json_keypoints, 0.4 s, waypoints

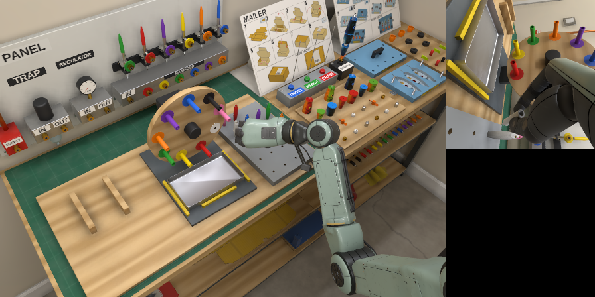R 130 -664 914, 1 -76 -65, 97 -15 19, 1, tips 19 41 148, 22 68 150, 8 54 77, -14 50 69. Base. Camera 517 27 1732, -28 -61 -74, -92 39 3
{"arm": {"points": [129.3, -572.0, 992.0, 120.3, -661.9, 912.4, 140.3, -665.1, 916.4], "thumb": [19.3, 41.0, 148.1], "index": [22.0, 67.9, 149.9], "middle": [8.2, 53.7, 76.7], "ring": [-13.9, 50.5, 68.8]}, "base": [0.0, 0.0, 0.000]}

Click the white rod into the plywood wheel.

{"arm": {"points": [147.1, -527.3, 959.0, 154.2, -642.7, 925.4, 174.0, -640.1, 926.6], "thumb": [20.5, 49.8, 145.9], "index": [23.7, 59.2, 146.9], "middle": [8.2, 53.4, 76.7], "ring": [-13.9, 50.7, 68.0]}}
